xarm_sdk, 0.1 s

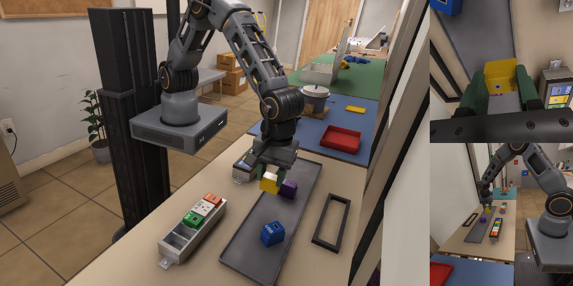R 479 -235 103, 1 0 -100, -100 8 -1, 39. Base. Camera 567 -761 481, -37 79 -49, 90 44 2
arm.set_servo_cartesian([479.0, -235.0, 103.0, -179.4, 0.1, -94.8])
arm.set_gripper_position(351)
base.move(0.0, 0.0, 0.0)

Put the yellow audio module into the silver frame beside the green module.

arm.set_servo_cartesian([449.4, -280.0, 107.9, -179.4, 0.1, -95.3])
arm.set_gripper_position(297)
